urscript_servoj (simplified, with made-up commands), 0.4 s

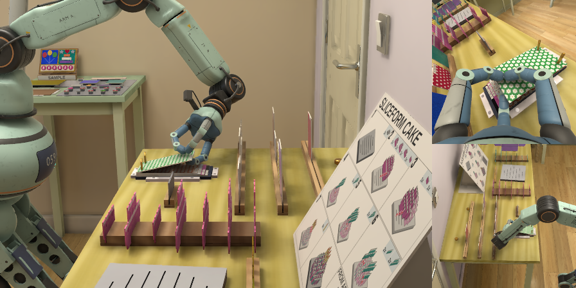R joints 0 53 83 -56 82 -74, 455 -211 53, -37 -82 -43, -47 57 -67, 8, tips 0 -9 133, 8 4 133, -15 9 145. Torso joints 258. Base. Camera 602 -1570 463, -5 96 -27, 100 5 -2
servoj([0.0087, 0.9325, 1.4407, -0.9802, 1.4264, -1.2902])
rq_move(240)
set_thumb([0.000, -0.009, 0.133])
set_index([0.008, 0.004, 0.133])
set_middle([-0.015, 0.009, 0.145])
set_torso([0.258])
set_base([0.000, 0.000, 0.0000])

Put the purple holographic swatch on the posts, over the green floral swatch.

servoj([0.0085, 0.9427, 1.4159, -0.9783, 1.4349, -1.3027])
rq_move(241)
set_middle([-0.016, 0.008, 0.145])
set_base([0.000, 0.000, -0.0003])
